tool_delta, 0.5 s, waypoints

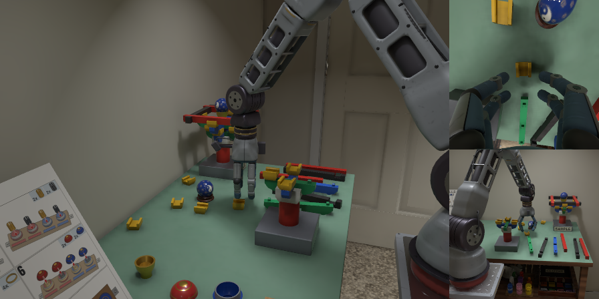R 50 422 918, 0 100 0, 12 0 99, 49, tips 18 -32 147, 18 32 147, -18 32 147, -18 -33 147. Base. Camera 1263, -1 32 95, 100 2 0

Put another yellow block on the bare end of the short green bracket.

R501499538500500500493t500503500i500496500m500496499r500504499 B500500500
